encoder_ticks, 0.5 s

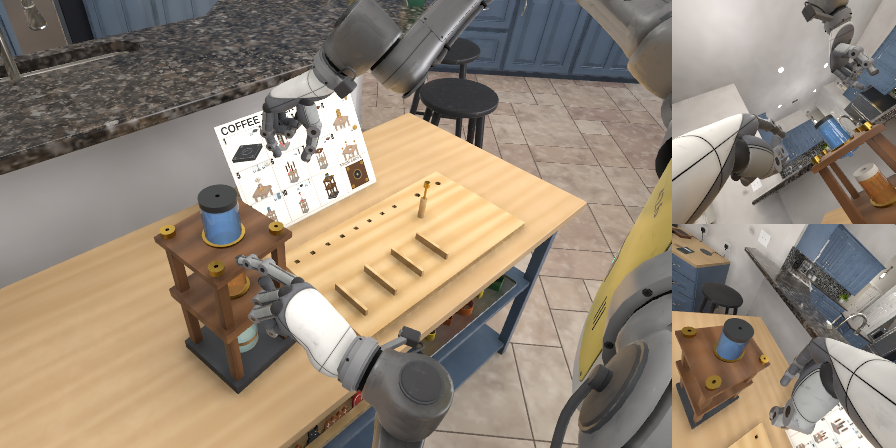R joints 101 57 -103 123 53 -52 85, 631 -72 401, 1 1 -100, 94 34 1, 19, tips 14 25 134, 17 75 136, 7 47 80, -11 43 72. L joints 10 43 -61 130 -68 -75 88, 495 170 329, 86 6 -50, -50 -3 -87, 0, tips 27 -85 102, 31 -118 131, 5 -44 70, -11 -40 63. Torso joints 861. Base. Camera 186 463 836, 42 -64 -65, -83 -56 2
3194,2695,881,3447,2656,1456,3016,19,14,25,134,17,75,136,7,47,80,-11,43,72,2160,2537,1353,3528,1272,1194,3045,0,27,-85,102,31,-118,131,5,-44,70,-11,-40,63,861,0,0,2048

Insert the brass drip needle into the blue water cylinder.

3101,2834,849,3527,2537,1408,3110,8,15,32,133,17,69,134,7,47,80,-11,43,70,2160,2537,1353,3528,1272,1193,3044,0,28,-85,102,30,-118,132,6,-43,69,-11,-40,64,861,0,0,2048
